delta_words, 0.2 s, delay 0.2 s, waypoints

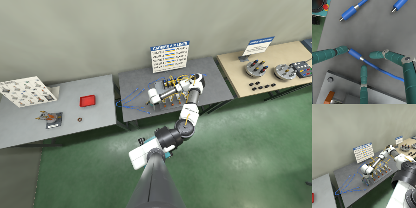R -28 1123 407, 1 100 -3, -12 3 99, 45, tips 0 -46 200, 17 10 199, -18 10 199. Base. Head -28 69. Camera 1140, 0 93 36, 100 0 0

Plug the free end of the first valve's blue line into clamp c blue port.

R left 1 up 15 away 2 tipaway 0 close 1t500500500i500500500m500500500 B499500500 E501500
